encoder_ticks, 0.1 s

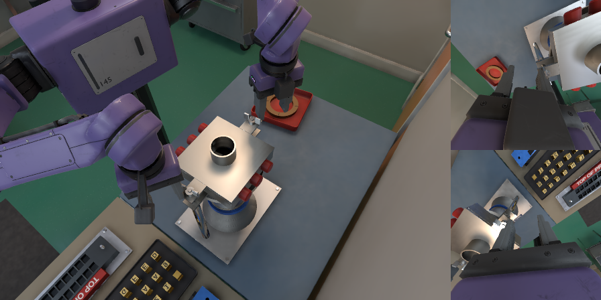R joints 105 32 96 84 -30 -133 -57, 534 -132 312, 0 0 -100, -34 -94 -1, 48. L joints 142 28 45 89 -15 -97 49, 519 170 312, -1 0 -100, -34 -94 0, 48. Torso joints 740. Base. Camera 805 -171 823, -45 31 -84, 65 76 -6
3242,2413,3145,3001,1710,535,1397,48,3669,2364,2560,3064,1882,940,2603,48,740,0,0,2048

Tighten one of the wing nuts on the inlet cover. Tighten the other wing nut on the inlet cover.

3248,2405,3146,3046,1728,542,1408,48,3632,2308,2571,2994,1893,943,2635,48,740,0,0,2048
